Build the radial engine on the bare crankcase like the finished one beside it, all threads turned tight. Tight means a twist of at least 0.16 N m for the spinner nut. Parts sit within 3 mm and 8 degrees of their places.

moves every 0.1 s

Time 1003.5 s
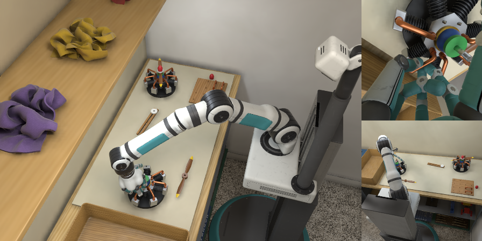C548 R458839459518598505591486462006t500491646i610464630m506510648r493510648l520507593e537734482

R503502503494500502500
R502501502495500502500
hold
R501499501499500501500
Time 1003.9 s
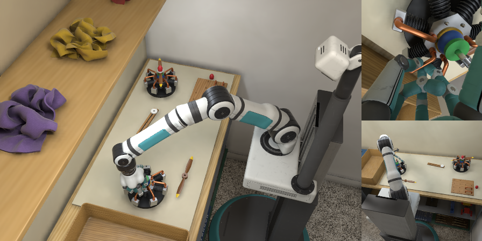C548 R459840460515599498592485463007t500491646i610464630m506510648r493510648l520507593e538732484

hold
hold
hold
Rt500490500m502503500r498503500
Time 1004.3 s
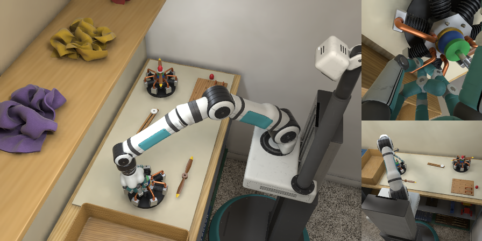C548 R458840460515599498592486463007t500491646i610464630m506511648r493510648l520507593e538731484

Rt500490499m503504500r497504500
Rt500490498m504505500r496506500
Rt500495500m502502500r498503500
Rt500499501m501501499r499501499
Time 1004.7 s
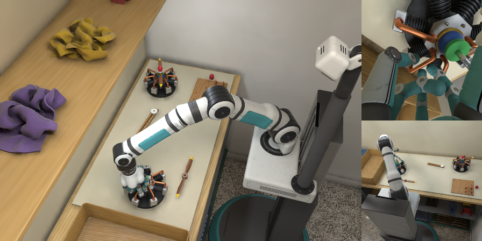C548 R458840460515599498592486463021t500480644i610464630m510514648r490515648l520507593e538731484

Rt500502502
Rt500502502m501500499
hold
Rr499500500
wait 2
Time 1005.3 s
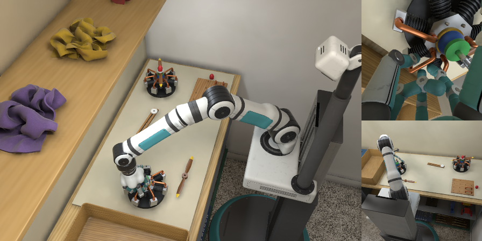C548 R458840460515599498592486463020t500482647i610464630m510514647r490514647l520507593e538731484

R502492501
R502483502
R505470507500503500500
R509460515501507500500
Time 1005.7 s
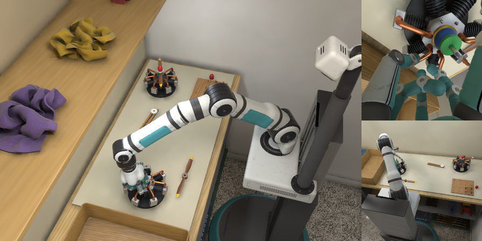C548 R459833461515599498591486461020t500482647i610464630m510514647r489514647l520507593e540728485

R516460529502513501500
R523467543503519500500
R527480552503523500500
R529491555504525500500
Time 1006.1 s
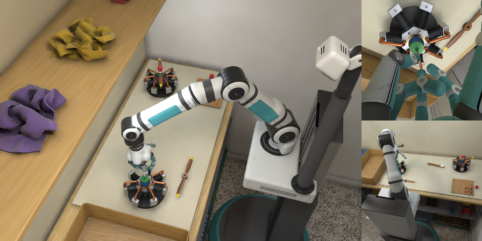C548 R467820478513599497578488438020t500482647i610464630m510514647r489514647l520507593e552715493

R530498557504526500500
R530499557504526501500
R530499557504526501500
R530498557503526500500
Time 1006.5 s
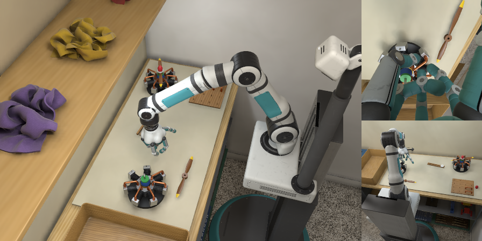C548 R480819502510599498548493413020t500482647i610464630m510514647r489514647l520507593e562707502

R530499557503526500500
R530499557504526500500
R530499557504526500500
R530499557503526501500
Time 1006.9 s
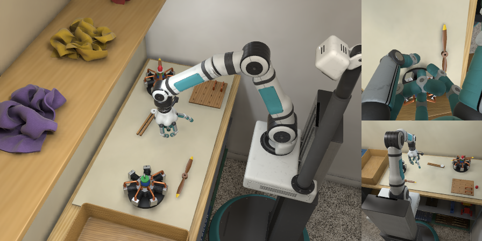C548 R491819524510600498515497401020t500482647i610464630m510514647r489514647l520507593e571703510

R530499557503526501500
R530499557503526500500
R530499557503526500500
R530499557503526501500
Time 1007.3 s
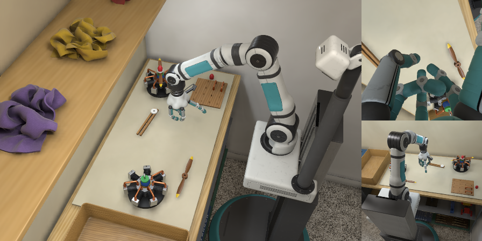C548 R504819552507600498471501404020t500482647i610464630m510514647r489514647l520507593e577701516

R530499557503526501500
R530499557502526501500
R529500557502526500500
R529500557502526500500
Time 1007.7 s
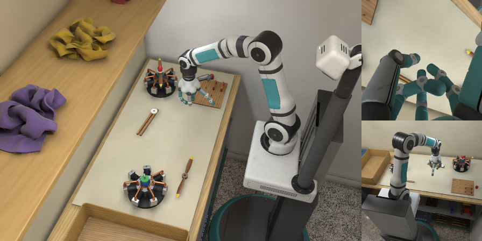C548 R517819577505600498436502423020t500482647i610464630m510514647r489514647l520507593e580702524

R530499556502526501500
R530499556502526501500
R530499556502526500500
R529500557502526500500
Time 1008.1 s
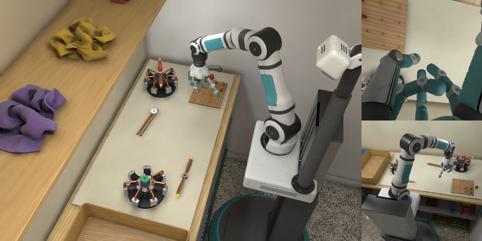C548 R529819602504600498411502454020t500482647i610464630m510514647r489514647l520507593e582705534

R530506556502526501500
R530514556502526501500
R530527556502526501500
R529539556502525501500
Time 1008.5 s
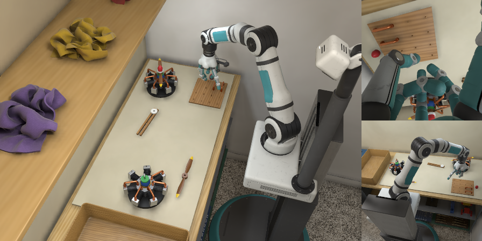C548 R542826627502600499400502492020t500482647i610464630m510514647r489514647l520507593e582713550

R527545552502524501500
R525544546501522501500
R518533533501516501500
R511520519501509501500
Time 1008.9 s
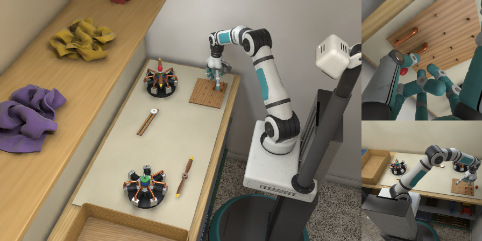C548 R552844647500600499403500524020t500482647i610464630m510514647r489514647l520507593e583728566

R504508507502504500500
R501502501
hold
hold
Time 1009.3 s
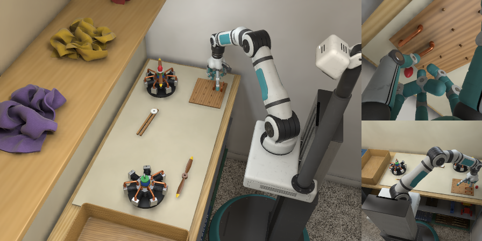C548 R553846650500600500404500528020t500482647i610464630m510514647r489514647l520507593e583730568

hold
hold
R500498498
R500498497
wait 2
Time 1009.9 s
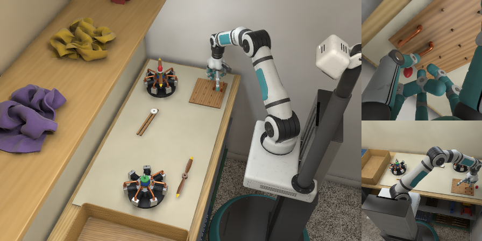C548 R553846649500600500404500527020t500482647i610464630m510514647r489514647l520507593e583730568

hold
R500505498
R501512498500500501500
R501516499
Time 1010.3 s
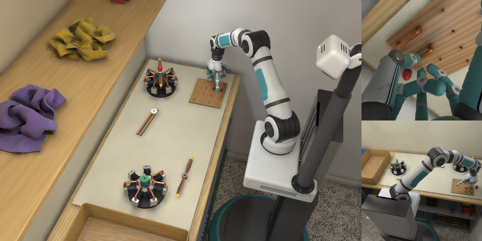C548 R553850649499600500404499527020t500482647i610464630m510514647r489514647l520507593e583731569

R501516499
R501513499
R501510499
R501506499
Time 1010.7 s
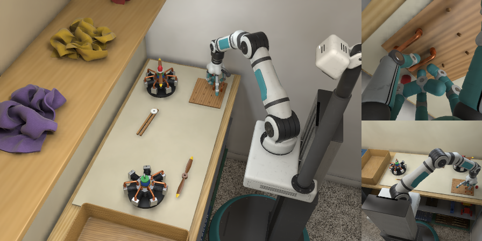C548 R553855649499600500404499527020t500482647i610464630m510514647r489514647l520507593e582734571

R500503499
hold
R501499498
hold
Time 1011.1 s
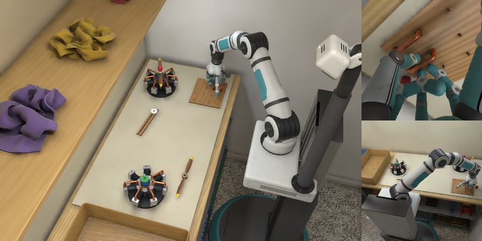C548 R552856649499600500404499527020t500482647i610464630m510514647r489514647l520507593e582735571

hold
Rt500508500m496494500r505494500
hold
hold
Rm498497499r502497499
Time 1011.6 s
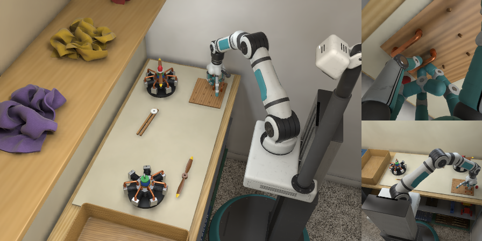C548 R553856649499600500404499527009t500488647i610464630m508510647r493510648l520507593e582735571

Rt500504499m497496498r503496498
Rt500506498m495495498r504495497
Rt500507497m494493497r505493496
Rt500508495m493492495r505492494
Rt500509494m493492494r506492494
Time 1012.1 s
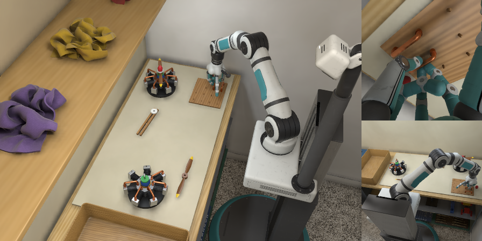C548 R553856649499600500404499527006t500489648i610464630m506509648r493509647l520507593e582734571

Rt500510493m494493494
hold
hold
R501493499
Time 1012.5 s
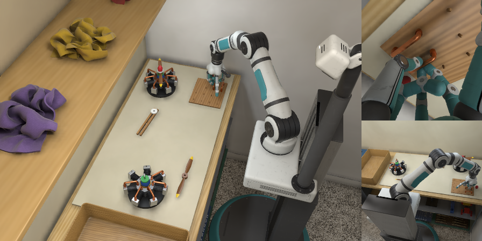C548 R553856649499600500404499527006t500489646i610464630m506509647r493509647l520507593e582735571

R500486498
R498475495500501500500
R496467491500503500500
R490462482500506500500
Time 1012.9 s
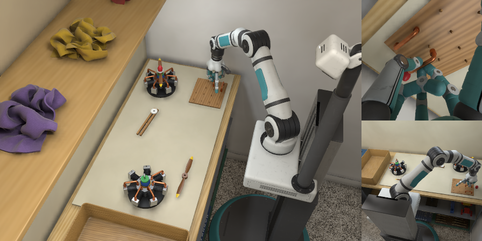C548 R552847648499600500404499529006t500489646i610464630m506509647r493509647l520507593e583729567

R483464471499510500500
R477472461499513499500
R473483455499516499500
R471492453499517499500
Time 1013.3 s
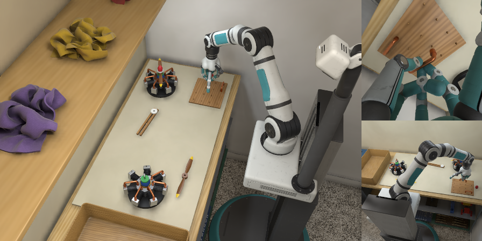C548 R544836635500600500410500544006t500489646i610464630m506509647r493509647l520507593e581718555

R471497452498517500500
R471499452498517500500
R472499452499517499500
R472499452499517499500
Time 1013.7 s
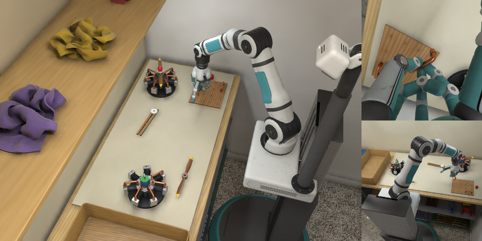C548 R529835612501600498427502568006t500489646i610464630m506509647r493509647l520507593e577712545

R472499452499517499500
R472499453499517499500
R472499453499517500500
R471499453499517500500
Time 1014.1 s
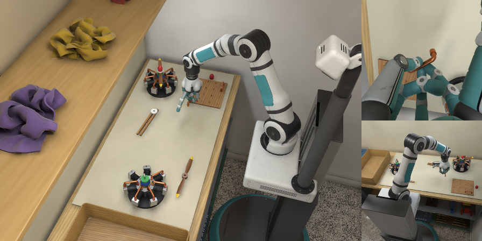C548 R517835591502600497446504584006t500489646i610464630m506509647r493509647l520507593e573709536

R472499453499517499500
R472499453499517499500
R472499453499517499500
R472499453499517499500
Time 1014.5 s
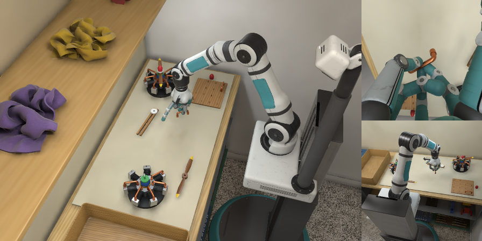C548 R504835570503600496470505595006t500489646i610464630m506509647r493509647l520507593e568708528

R472499453499517499500
R472499453499518499500
R471499453499518499500
R471499454499517499500
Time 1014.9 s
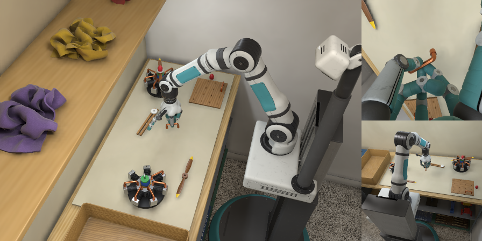C548 R492835549504600494496506600006t500489646i610464630m506509647r493509647l520507593e563709521

R472499454499517499500
R472499453499517499500
R472499453499517498500
R472500454499517498500
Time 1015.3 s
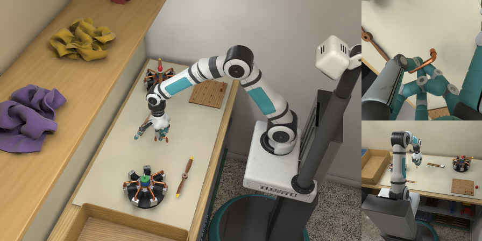C548 R479835528505600493521506598006t500489646i610464630m506509647r493509647l520507593e556712514

R472499454499517499500
R472499454499517499500
R472499454500517498500
R472499454500517498500
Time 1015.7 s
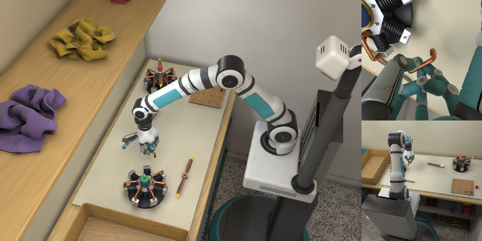C548 R468835510506599491543505590006t500489646i610464630m506509647r493509647l520507593e548718506

R473499455499517498500
R476499460499515499500
R479499466500513499500
R486499476500509499500
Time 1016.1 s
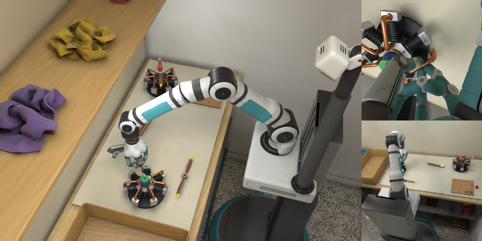C548 R455835489507599490565503576006t500489646i610464630m506509647r493509647l520507593e541725499

R492499485500506500500
R497498494
hold
hold
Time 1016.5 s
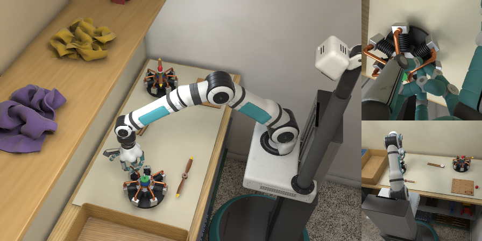C548 R453835485507599490569503573006t500489646i610464630m506509647r493509647l520507593e540726497

R501499501499500500500
hold
hold
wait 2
R502499502
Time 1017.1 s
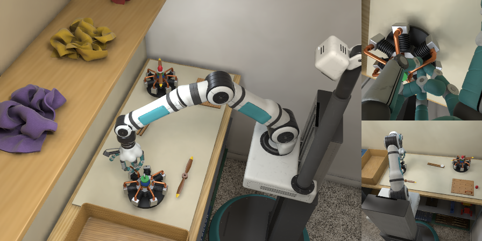C548 R453835485507599489569503573006t500489646i610464630m506509647r493509647l520507593e539727498

R503499503
hold
hold
hold
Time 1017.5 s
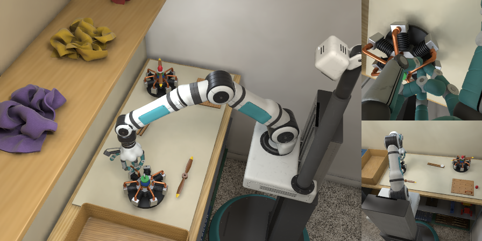C548 R453835486507599489569503573006t500489646i610464630m506509647r493509647l520507593e540726498

R501502500502499498500
R501505501503499496500
R501505500
R501503501
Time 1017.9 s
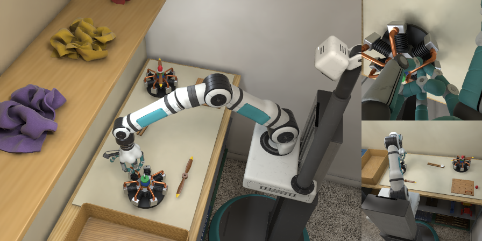C548 R453837486511599492568499573006t500489646i610464630m506509647r493509647l520507593e538729497

R502502501
R501502501
R501502500
R502501499
